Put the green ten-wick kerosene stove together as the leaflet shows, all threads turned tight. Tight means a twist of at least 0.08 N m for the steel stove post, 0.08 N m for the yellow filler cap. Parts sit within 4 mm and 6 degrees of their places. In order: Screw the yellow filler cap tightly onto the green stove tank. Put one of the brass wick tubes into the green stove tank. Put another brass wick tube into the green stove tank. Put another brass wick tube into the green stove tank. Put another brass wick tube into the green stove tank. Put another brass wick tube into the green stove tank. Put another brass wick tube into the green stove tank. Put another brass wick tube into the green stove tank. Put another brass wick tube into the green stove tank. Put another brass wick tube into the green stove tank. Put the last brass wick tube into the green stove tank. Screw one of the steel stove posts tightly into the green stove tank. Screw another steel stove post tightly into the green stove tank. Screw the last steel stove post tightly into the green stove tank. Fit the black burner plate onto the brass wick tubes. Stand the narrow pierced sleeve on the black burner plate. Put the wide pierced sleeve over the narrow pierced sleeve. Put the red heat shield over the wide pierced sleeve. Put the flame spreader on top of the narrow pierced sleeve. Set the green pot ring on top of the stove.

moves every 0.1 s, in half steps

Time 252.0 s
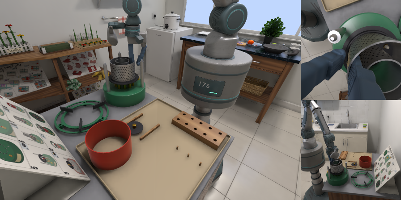C535 R483573428500600500402500478012e540434441

hold
R502494502
R500488500
R500472500
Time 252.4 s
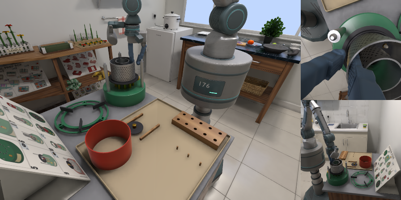C535 R483572428500600500402500478012e541434441

R500454500
R502426502
R501410494500502500500
R490430461500508500500
